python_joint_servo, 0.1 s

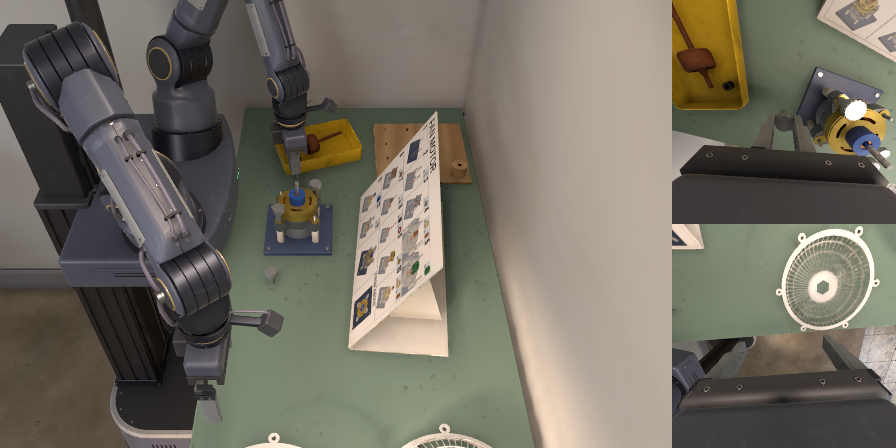R joints 21 1 -37 101 -11 62 -53, 231 -541 256, 0 0 -100, 0 -100 0, 110. L joints -33 34 -10 132 -31 25 67, 303 92 103, 1 0 -100, 22 -97 0, 24. Torso joints 580. Base. Camera 402 -1026 1086, 0 69 -73, 100 0 0
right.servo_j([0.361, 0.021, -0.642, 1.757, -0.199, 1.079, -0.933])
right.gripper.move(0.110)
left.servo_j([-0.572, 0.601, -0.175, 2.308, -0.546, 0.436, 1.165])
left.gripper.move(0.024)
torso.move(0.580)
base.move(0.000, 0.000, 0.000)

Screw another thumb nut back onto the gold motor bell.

right.servo_j([0.361, 0.021, -0.643, 1.757, -0.198, 1.079, -0.933])
left.servo_j([-0.720, 0.594, -0.272, 2.293, -0.353, 0.464, 1.533])
left.gripper.move(0.000)
